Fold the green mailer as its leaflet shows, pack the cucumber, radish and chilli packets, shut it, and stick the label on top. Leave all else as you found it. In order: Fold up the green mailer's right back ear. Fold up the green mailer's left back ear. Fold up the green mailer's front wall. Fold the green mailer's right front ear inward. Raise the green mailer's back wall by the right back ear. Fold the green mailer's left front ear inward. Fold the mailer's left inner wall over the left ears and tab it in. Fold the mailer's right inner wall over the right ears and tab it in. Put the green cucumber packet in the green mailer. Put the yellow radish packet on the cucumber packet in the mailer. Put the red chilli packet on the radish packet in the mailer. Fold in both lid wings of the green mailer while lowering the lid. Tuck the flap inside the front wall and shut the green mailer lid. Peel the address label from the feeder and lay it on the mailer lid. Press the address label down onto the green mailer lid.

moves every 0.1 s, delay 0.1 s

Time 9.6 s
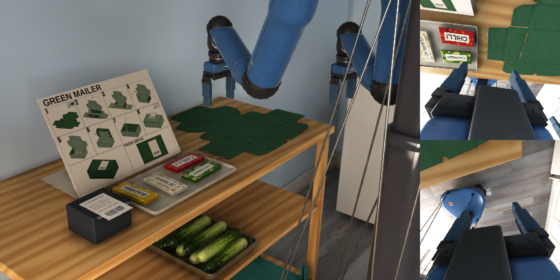C523 R613643675500600500572500570094e623608599 L506633648500600500571500570094e530594574

hold
B501497500
B502489502
B505479504
B507468505
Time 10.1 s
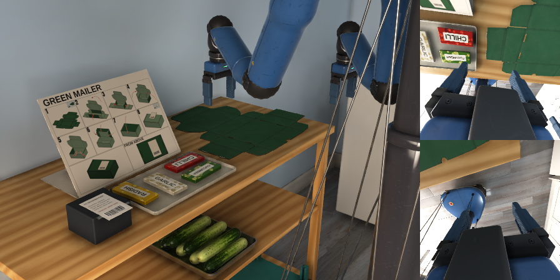C523 R614643678500600501571499570094e626608603 L507633650500600500571499570094e533594578

B510459506
B511451507
B513446508
B514442509
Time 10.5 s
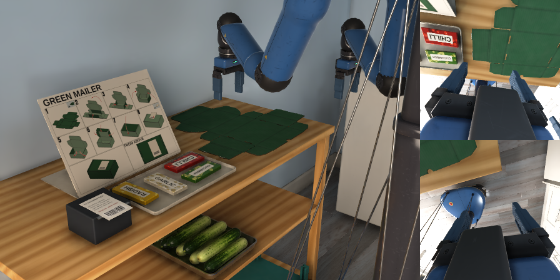C523 R622643694500600500570500571094e633608616 L515633665500600500570500572094e540594589

B514440510
B514441510
B514443509
B513446508
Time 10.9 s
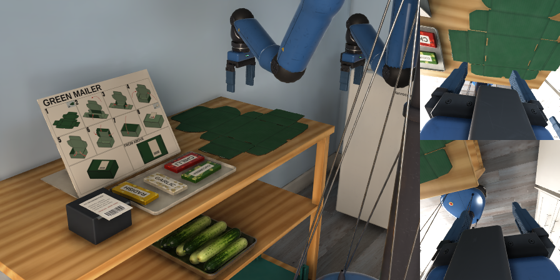C523 R632643718500600500568500573094e645608640 L527633685500600500568500574094e554594611

B511452508
B509459507
B507468505
B505477503
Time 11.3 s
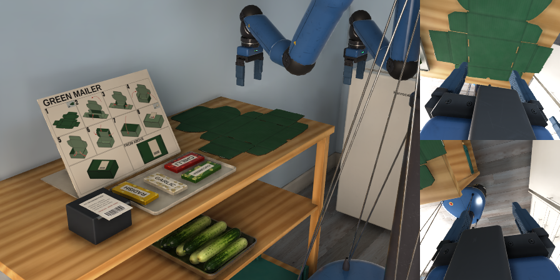C523 R641644739500600500566500575094e657608663 L536634703500600500566500575094e566594631

B503488502
hold
hold
hold
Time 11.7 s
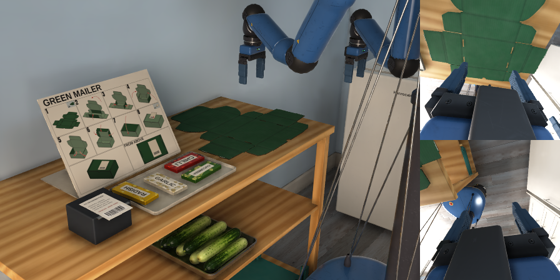C523 R641643741500600500566500575094e658608666 L537633705500600500566500575094e567594634

hold
hold
hold
R501502501 L501502501 B500500500
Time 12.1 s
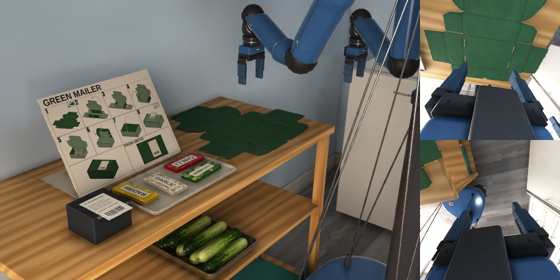C523 R641643741500600500566500575094e658608666 L536633705500600500566500575094e567594633

R500508499e500508500 L500508499e500508500
R499515498e500517500 L499516498e500517500
R499521499e500521500 L499522499e500521500
R500523501e500520499 L500523501e500521500
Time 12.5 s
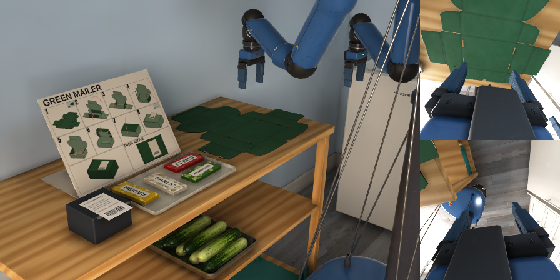C523 R641648740500600500566500575094e658611666 L536639704500600500566500575094e567598633

R501522501e500520499 L500521501e500520500
R501516500e500520501 L501515500e500520501
R500507499e500513501 L500507500e500512501
hold
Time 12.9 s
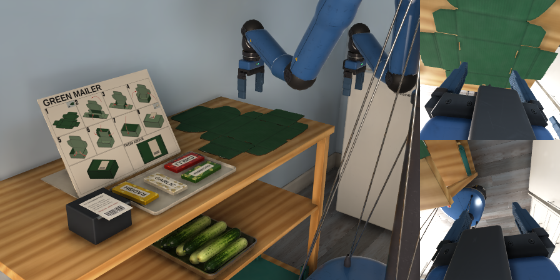C523 R641657741500600500566500575094e658620666 L537647705500600500566500575094e567607633

L500499499
R500500500
hold
R499501501500500500460 L499501500500501500500
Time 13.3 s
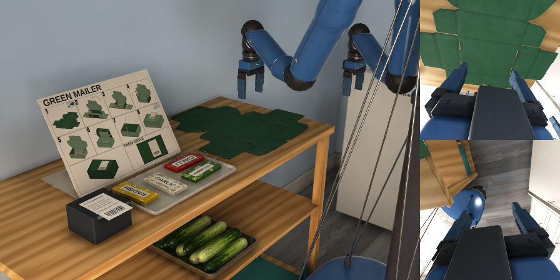C523 R641657741500600500566500575094e658621666 L536647705500600500566500575094e567608633

R490502501501500501460 L495504499501508501500
R477504502502499502460 L490508498502517501500
R463507502502499503500 L482513496502527501500
R452509503502499503500 L476518493501536501500
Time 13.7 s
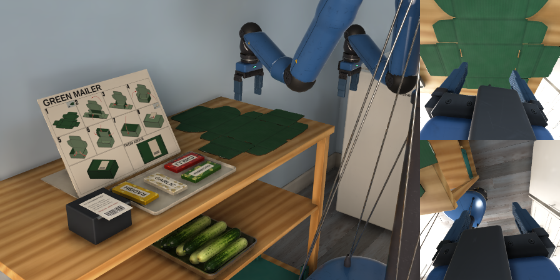C523 R632659742497600502565500576082e658621667 L532650704499600502582499557094e566608632

R446509503501499504460 L474520492501540500500
R445509502499499504469 L474518492500541500500
R445508503498499504500 L475515491499541500500
R445507503497499503500 L477514491499541501500
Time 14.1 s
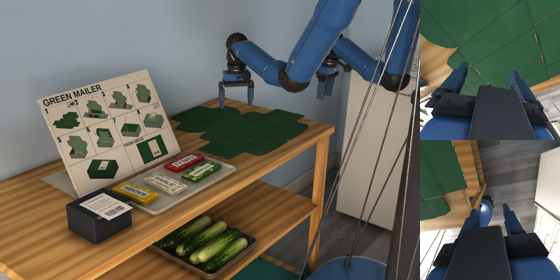C523 R611662743494600502564503577053e655621673 L522658701501600503600499506094e562608631

R445505503496499502500 L477516492499541501500
R445504502496499501500 L477520493499540501500
R445504502497499501500 L479532497499531501500
R444503502497499501500 L482544502499520501500
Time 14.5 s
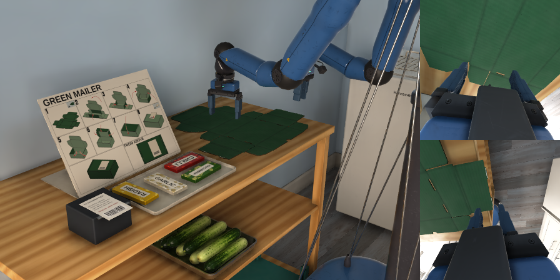C523 R586665744492600497563508577036e645619685 L512666698501600500586499449094e557606631

R445503502497499500500 L489535503500510501500
R445503501497500500500 L497519501
R447506500497500500500 L500510500
R450511501 L501507500
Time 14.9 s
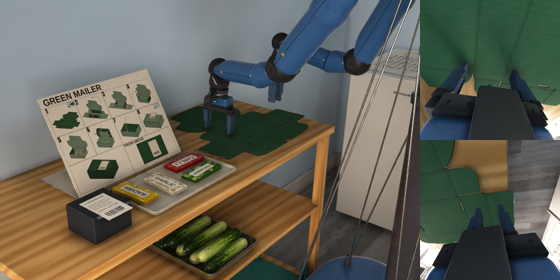C523 R562667745492599492562511577036e629613696 L508680698500600500578500438094e553602635

R463516503 L501507500
R479520506 L501510499500500500500
R491515506
R497506503499500500500 L501510499
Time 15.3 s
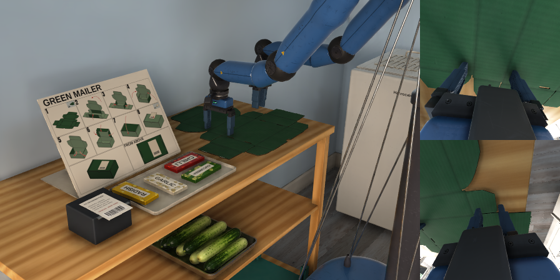C523 R548674746493599491562512578036e615605703 L508680698500600500578500438094e552601636

hold
hold
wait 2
R498501502
R497502503
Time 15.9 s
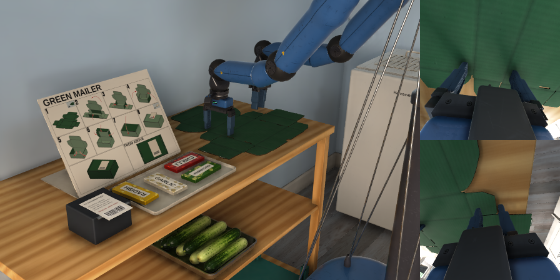C523 R548674746492599490562512577036e615604704 L508680698500600500578500438094e552601636

hold
hold
hold
R499509500 L502511499
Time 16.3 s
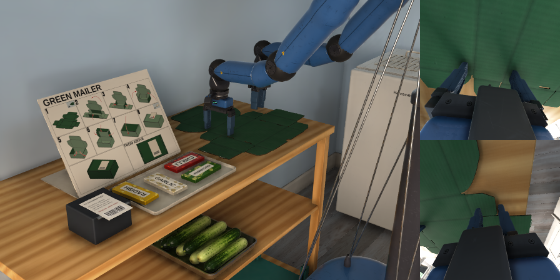C523 R548675747492599490562512577036e614604704 L508680698500600500578500438094e552601636

R499517500 L503511498
R498515500
R497509499
R496504497
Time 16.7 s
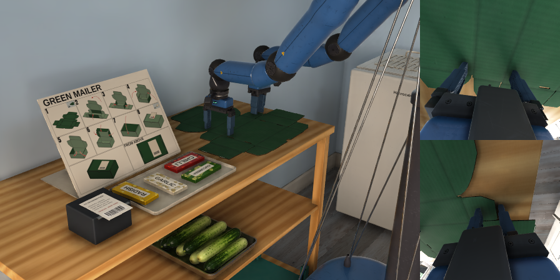C523 R548680746493599490562512577037e613603705 L508680698500600500578500438094e552601636

R494503494
R493503493
R494502495
R495500496
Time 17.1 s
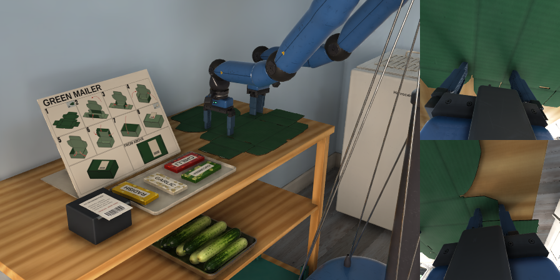C523 R547680745493599491562511577038e613603704 L508680698500600500578500438094e552601636

R495497496
R495493496
R495489495
R493487493
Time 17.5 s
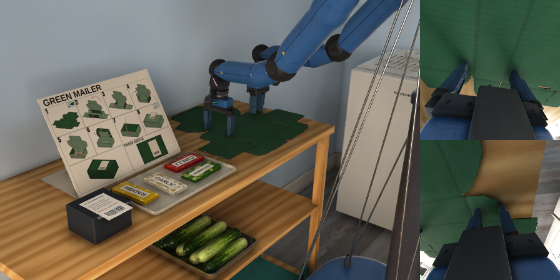C523 R547677745493599492562511577039e613603703 L508680698500600500578500438094e552601636

R492487492
R491488491
R490488489
R489489487
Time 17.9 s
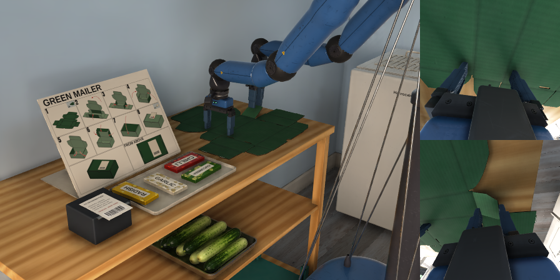C523 R545670742494599492562510577038e613604702 L508680698500600500578500438094e552601636

R487491485
R485494482
R482499479
R481506477
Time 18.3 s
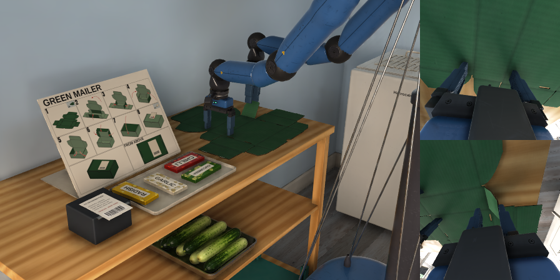C523 R540664736494599492563510577038e611603699 L508680698500600500578500438093e552601636

R480512476
R482520478
R484525481
R488530486
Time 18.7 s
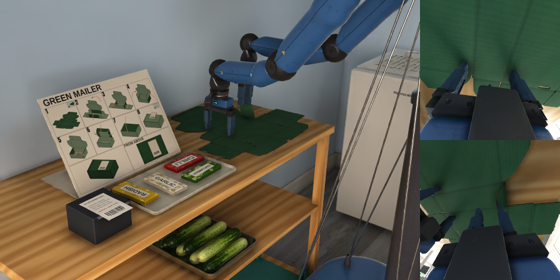C523 R532665727493599491562511578034e607602697 L508680698500600500578500438092e552601636

R490529489
R491520492
R494517494
R496510497
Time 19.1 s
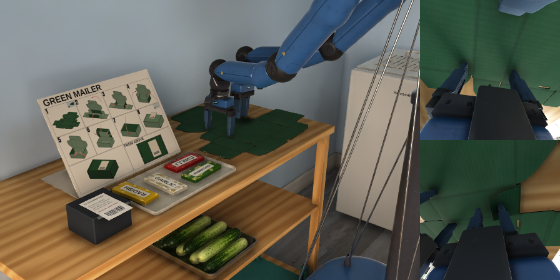C523 R529676722493599490562512577036e604600695 L508680698500600500578500438092e553602636

R498502501500498500500
R500491504502492500500
R502480506503485499540 L502510499
R504469508505474498540 L502503499
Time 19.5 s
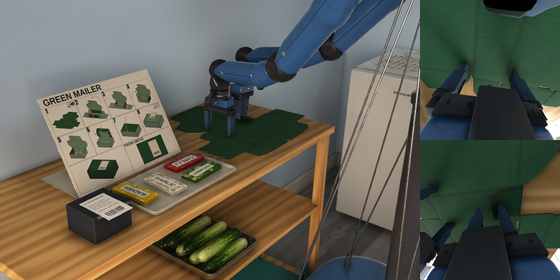C523 R529674722493599492555510583036e603600695 L508680698500600500578500438092e553601636

R505464511506465498540 L501496499500498500460
R505474511505459499540 L497490497500484499460
R506488510503455499540 L493485494501470497460
R506498509502454499537 L492488491501464497460
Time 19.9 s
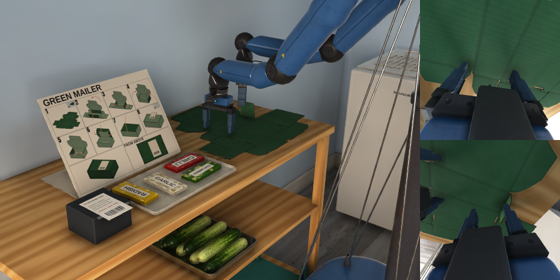C523 R531662727498600497504503600064e605601695 L507677697501600500587499452090e553603635

R505503508502454500500 L491493489500463497460
R505509508502453500500 L490497487500463497467
R505516508502455500500 L490500486501463497500
R504530506501469500500 L491501484500463497500
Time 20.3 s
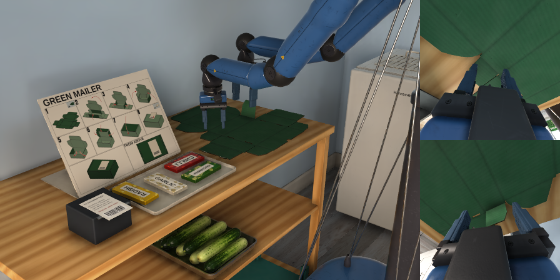C523 R533664731500600500437500578094e605601696 L503674692505600503600495506054e551604631

R503541503500485500500 L491500484500463497500
R502533502500494500500 L491500484501463497500
R501519500 L491501485501464497500
R500511499 L492501488500471497500
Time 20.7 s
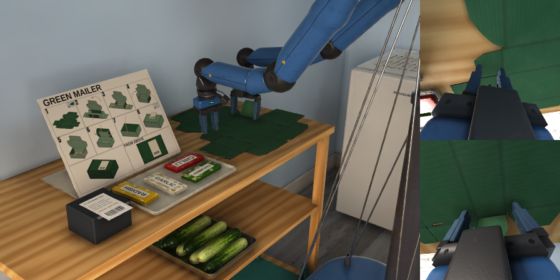C523 R535679732500600500421501562094e604599697 L499675685507599508580490559035e551606625

R500508499 L494501491500479498500
R500509500 L498500496500489499500
R501511500 L499500499
R501512500
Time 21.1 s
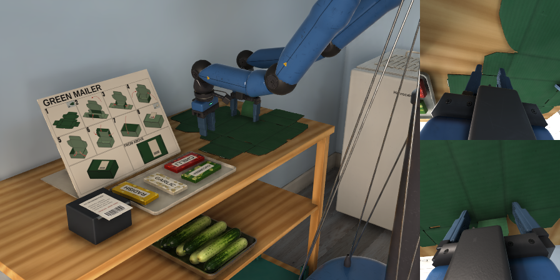C523 R534680732500600500422500562094e602597699 L497674682507599510562488578035e550607623

L498502502
hold
hold
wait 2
L497502502
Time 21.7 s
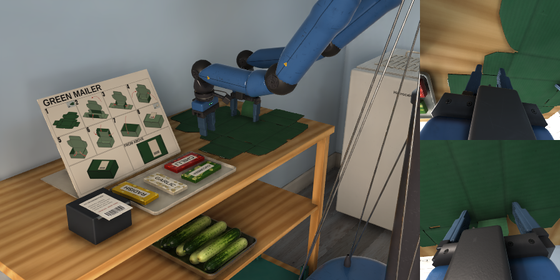C523 R534680732500600500422500562094e602597698 L497674682507599510562488578035e550607623

L496503503
hold
hold
hold
R502512499 L499510501
